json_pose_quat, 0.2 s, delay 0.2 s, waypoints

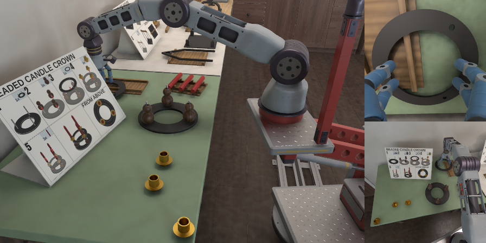R 1004 -277 36, -5 -3 -100, 27 96 -4, 99, tips 18 -58 147, 18 58 147, -18 58 147, -18 -58 147. Base. Camera 723 1045 644, -4 -85 -52, -100 5 0
{"arm": {"position": [1.004, -0.277, 0.036], "rotation": [0.023, -0.137, -0.990, 0.017], "gripper": 0.099, "thumb": [0.018, -0.058, 0.147], "index": [0.018, 0.058, 0.147], "middle": [-0.018, 0.058, 0.147], "ring": [-0.018, -0.058, 0.147]}, "base": [0.000, 0.000, 0.000]}

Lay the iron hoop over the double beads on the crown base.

{"arm": {"position": [1.003, -0.277, 0.017], "rotation": [0.015, -0.137, -0.990, 0.021], "gripper": 0.100}, "base": [0.000, 0.001, 0.000]}
